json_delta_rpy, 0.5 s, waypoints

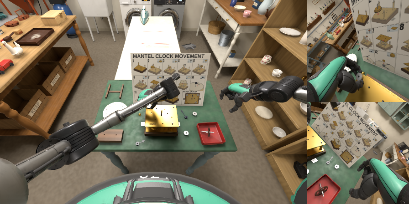R 429 -329 1034, 1 1 -100, 97 26 1, 39, tips 15 9 124, 15 84 125, 6 43 74, -10 41 66, -21 39 60. L 465 24 968, 0 1 -100, -53 -85 -1, 18, tips 15 -29 124, 24 -62 125, 6 -63 125, -9 -40 63, -21 -39 57. Base. Head 0 52. Camera 77 0 1489, 62 0 -78, 0 -100 0

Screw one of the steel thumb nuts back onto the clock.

{"right": {"position": {"x": -0.2, "y": 0.2, "z": 0.3}, "rotation": {"roll": 0.0, "pitch": 0.1, "yaw": 0.0}, "thumb": {"thumb_x": -0.1, "thumb_y": -0.1, "thumb_z": 0.0}, "middle": {"middle_x": 0.0, "middle_y": 0.0, "middle_z": 0.1}, "ring": {"ring_x": -0.1, "ring_y": 0.1, "ring_z": 0.0}, "little": {"little_x": 0.3, "little_y": -0.1, "little_z": 0.0}}, "left": {"position": {"x": 0.1, "y": 0.3, "z": -0.4}, "rotation": {"roll": -0.3, "pitch": 0.1, "yaw": -34.1}, "grip": 0.03, "thumb": {"thumb_x": 0.3, "thumb_y": -8.9, "thumb_z": -2.5}, "index": {"index_x": -0.8, "index_y": 5.3, "index_z": -1.4}, "middle": {"middle_x": -0.3, "middle_y": 5.5, "middle_z": -1.9}, "ring": {"ring_x": -0.5, "ring_y": 0.0, "ring_z": -4.2}, "little": {"little_x": 0.3, "little_y": -0.8, "little_z": -4.2}}, "base": {"forward": 0.0, "left": -0.2, "turn_left": 0.0}, "head": {"pan": -0.1, "tilt": -0.1}}
